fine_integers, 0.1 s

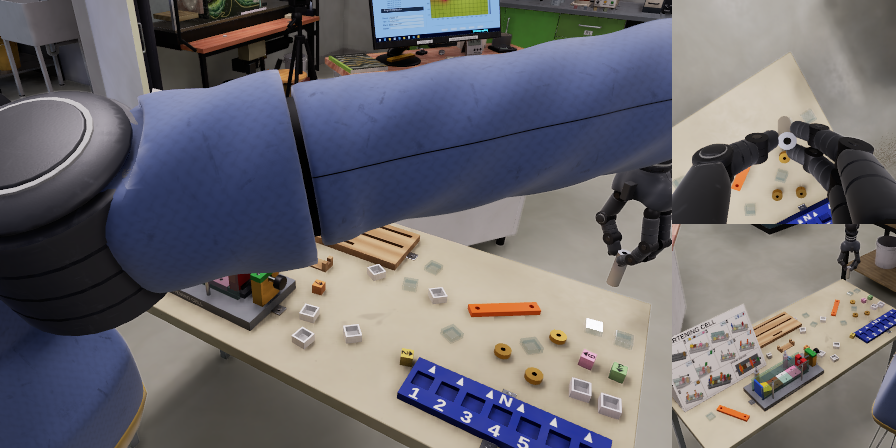R 766 -801 175, -1 -3 -100, -75 -66 3, 10, tips 0 -17 176, 15 17 178, -15 14 177. Base. Camera -160 -498 727, 81 24 -53, 29 -96 2
76582,-80118,17508,28308,-12865,-10,954,0,-1669,17599,1517,1673,17769,-1517,1397,17739,0,0,0

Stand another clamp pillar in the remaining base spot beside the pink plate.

75198,-74637,20146,28398,-12602,-201,0,0,-851,17290,1517,1080,17579,-1517,748,17537,2,2,1
